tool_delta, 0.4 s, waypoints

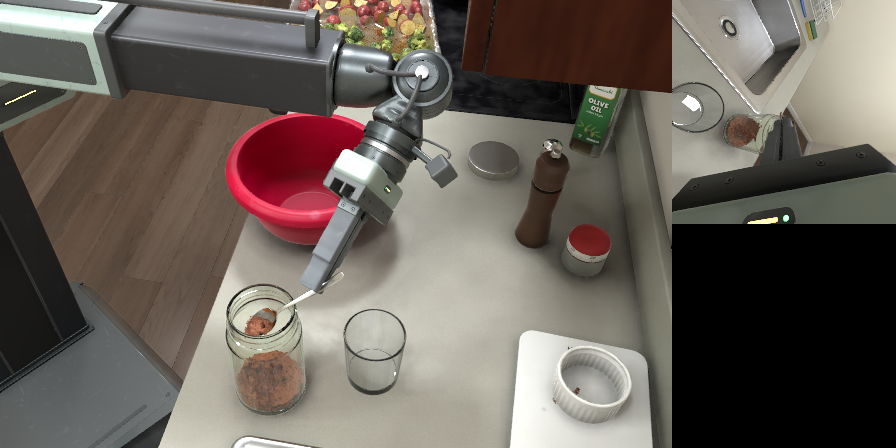R -26 611 502, -49 58 -65, -34 -82 -47, 1. Camera 821, 0 72 69, 100 0 0

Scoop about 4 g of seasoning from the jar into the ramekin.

R483511471487526488499
